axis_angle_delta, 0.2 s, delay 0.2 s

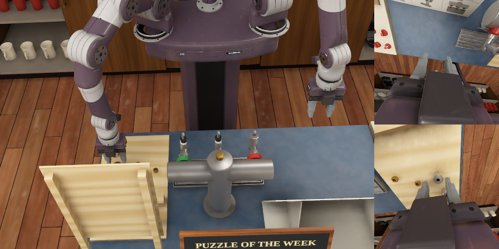R 324 -346 62, 0 1 -100, 0 -100 -1, 43. L 353 315 317, -1 0 -100, -1 -100 0, 44. Base. Camera 1235 -33 1326, -64 -4 -76, 0 100 -5

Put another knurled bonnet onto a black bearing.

right position: 0.0 -0.1 -2.5
left position: 0.0 0.0 0.0
base: 0.0 0.0 0.0
